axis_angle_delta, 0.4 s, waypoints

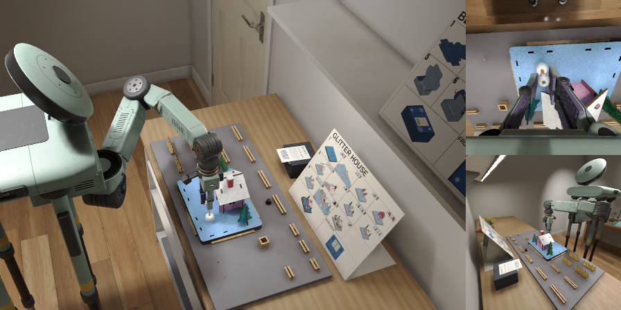R 541 -67 128, -1 0 -100, 6 100 0, 19. Base. Camera 173 -1180 1405, 28 69 -67, 93 -36 2

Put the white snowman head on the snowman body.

position: 0.0 -0.4 -1.0; rotation: -0.92 -0.20 -0.32 0.6; gripper: 1.0
base: -0.1 0.0 0.0
